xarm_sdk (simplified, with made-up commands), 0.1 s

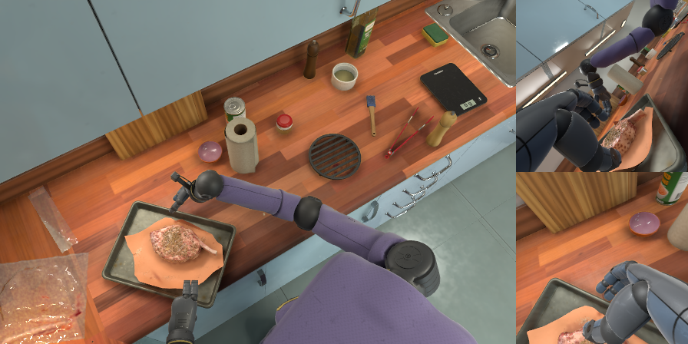R 678 -53 96, 24 74 -63, 42 -66 -62, 43, tips 17 11 106, 26 70 107, 7 70 107. L 460 105 107, 50 -36 -79, -45 67 -59, 43, tips 17 -11 106, 26 -70 107, 7 -70 107. Camera 194 123 1199, 30 -33 -89, -76 -65 -1
right.set_servo_cartesian([678.5, -52.7, 96.5, -135.2, -27.9, 7.2])
right.set_gripper_position(446)
right.move_thumb(16.9, 10.6, 105.5)
right.move_index(26.3, 69.6, 106.6)
right.move_middle(7.2, 69.6, 106.6)
left.set_servo_cartesian([460.1, 105.3, 106.6, -143.1, 10.0, -138.4])
left.set_gripper_position(444)
left.move_thumb(17.0, -10.8, 105.6)
left.move_index(26.3, -69.6, 106.6)
left.move_middle(7.2, -69.6, 106.6)

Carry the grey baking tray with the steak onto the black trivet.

right.set_servo_cartesian([706.9, -32.4, 92.7, -134.1, -25.3, 4.2])
right.set_gripper_position(451)
right.move_thumb(17.0, 10.6, 105.6)
right.move_index(26.3, 69.8, 106.6)
right.move_middle(7.2, 68.9, 106.5)
left.set_servo_cartesian([456.6, 107.3, 93.4, -141.7, 13.6, -141.2])
left.set_gripper_position(445)
left.move_thumb(17.2, -10.9, 105.7)
left.move_index(26.3, -69.8, 106.6)
left.move_middle(7.2, -68.9, 106.5)
